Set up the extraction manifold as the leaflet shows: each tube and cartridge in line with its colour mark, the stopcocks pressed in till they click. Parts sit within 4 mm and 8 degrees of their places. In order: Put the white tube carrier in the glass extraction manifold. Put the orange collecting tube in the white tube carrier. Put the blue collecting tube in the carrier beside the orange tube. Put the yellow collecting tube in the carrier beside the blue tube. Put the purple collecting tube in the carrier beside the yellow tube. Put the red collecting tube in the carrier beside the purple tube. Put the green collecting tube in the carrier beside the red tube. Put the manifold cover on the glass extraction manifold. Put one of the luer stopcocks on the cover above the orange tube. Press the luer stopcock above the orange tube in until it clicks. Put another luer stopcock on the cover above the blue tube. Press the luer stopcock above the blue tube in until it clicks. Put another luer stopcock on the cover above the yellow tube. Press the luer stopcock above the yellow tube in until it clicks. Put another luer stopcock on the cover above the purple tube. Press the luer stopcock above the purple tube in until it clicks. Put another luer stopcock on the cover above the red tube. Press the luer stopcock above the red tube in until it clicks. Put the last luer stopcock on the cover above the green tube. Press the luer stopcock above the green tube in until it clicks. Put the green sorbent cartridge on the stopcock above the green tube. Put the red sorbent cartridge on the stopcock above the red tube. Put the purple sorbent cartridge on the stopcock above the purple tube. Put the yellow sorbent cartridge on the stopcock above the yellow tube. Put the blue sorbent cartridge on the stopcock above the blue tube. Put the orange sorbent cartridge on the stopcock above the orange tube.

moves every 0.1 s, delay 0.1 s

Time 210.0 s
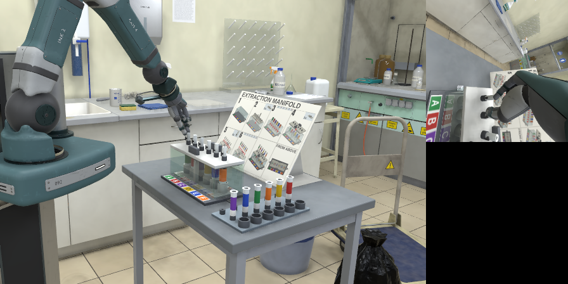C514 R483574577537593493520499598011t515528624i515565625m506543574e421463501

R500513498i500501501
R500513498
hold
Ri500503501
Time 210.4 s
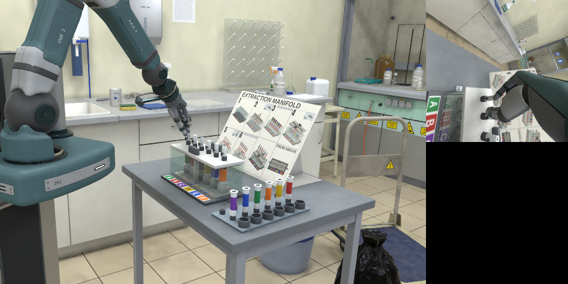C514 R483574577538592494520498598011t515528624i515564625m506543574e422463502

hold
R500512497i500504502
R500508497
R500502497i500504502
R500497497
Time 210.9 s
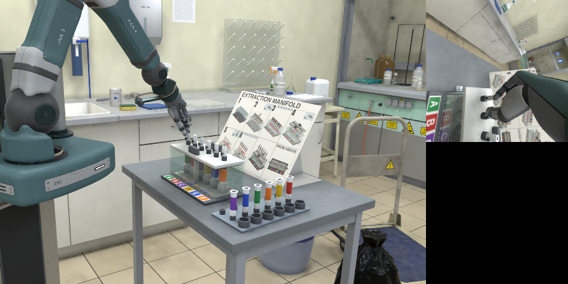C514 R482574577538592494520498598011t515528624i515565626m506543574e421463501

R500493498
R500493499i500501500
R500496500500500500500i500499499
Ri500498499
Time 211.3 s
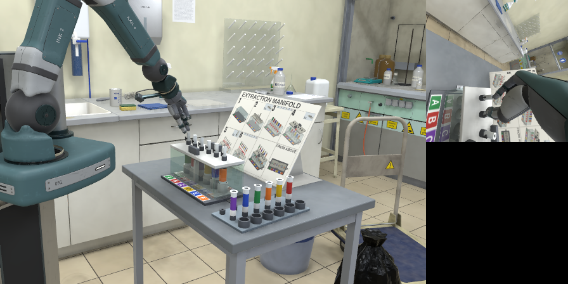C514 R482572576537593492520500598013t515528624i515568627m506544574e420463500

hold
hold
Rt500496501i500506501m500500504
Rt499484502i501519502m499502520
Rt500470501i504530501m499523542
